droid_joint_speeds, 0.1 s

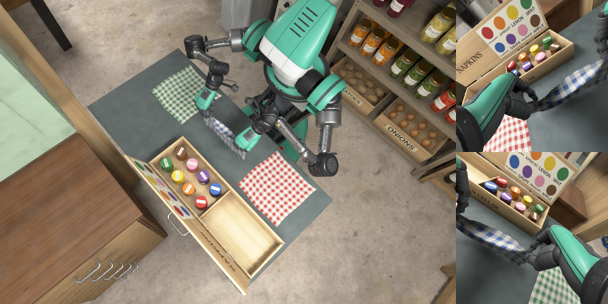R joints 92 43 -48 123 62 -101 64, 516 -91 131, -1 14 -99, 100 6 0, 0, tips 16 37 123, 17 52 124, 6 45 62, -10 43 56, -22 42 51. L joints 90 42 -46 124 61 -103 64, 513 99 130, -1 -13 -99, -100 3 0, 0, tips 15 -37 123, 20 -51 124, 7 -45 62, -10 -43 56, -22 -42 51. Torso joints 113. Base. Camera 922 387 1264, -29 -24 -93, -73 68 5

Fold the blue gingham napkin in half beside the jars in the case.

[0.02, -0.02, 0.00, -0.01, 0.01, -0.02, 0.01, 1.00, 0.000, 0.000, 0.000, 0.000, 0.000, 0.000, 0.000, 0.000, 0.000, 0.000, 0.000, 0.000, 0.000, 0.000, 0.000, 0.04, 0.03, -0.02, -0.01, 0.04, 0.02, 0.01, 1.00, 0.000, 0.000, 0.000, 0.000, 0.000, 0.000, 0.000, 0.000, 0.000, 0.000, 0.000, 0.000, 0.000, 0.000, 0.000, 0.004, 0.000, 0.000, 0.00]
